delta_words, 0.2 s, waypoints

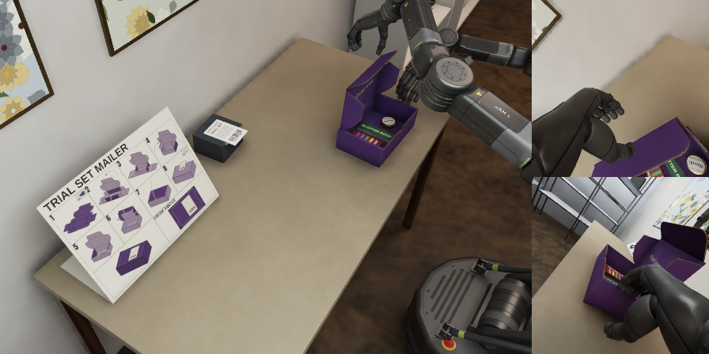R 480 1017 1319, -31 90 -32, -61 -44 -65, 60, tips 15 9 124, 22 84 125, 4 84 125, -13 84 122, -27 87 110. L 300 800 1285, 3 100 -2, 80 -4 -60, 50, tips 15 -14 125, 21 -79 126, 4 -80 125, -12 -79 122, -27 -82 109. Base. Camera 1089, 0 73 69, 100 0 0

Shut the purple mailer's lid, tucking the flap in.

R right 1 down 9 tipaway 1 tipright 1 close 3t500499500i499499499m499495500r500500500 L right 26 down 27 near 21 tipaway 0 close 1t500499500i500500500r500500500l500499500 B500500500
